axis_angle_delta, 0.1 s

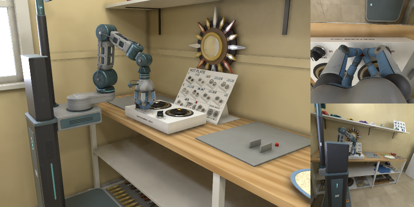R 341 -271 96, 0 0 -100, 70 72 0, 9, tips 0 -14 156, 14 0 157, 0 14 157, -14 0 156. Base. Camera -496 -1543 505, 56 79 -25, 81 -58 -2

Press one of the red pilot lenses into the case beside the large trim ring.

position: 0.0 0.0 -0.4; gripper: 0.0; thumb: 0.0 1.0 -0.6; index: -1.6 0.0 -0.9; middle: 0.0 -1.7 -0.9; ring: 1.6 0.0 -0.9
base: 0.0 0.0 0.0
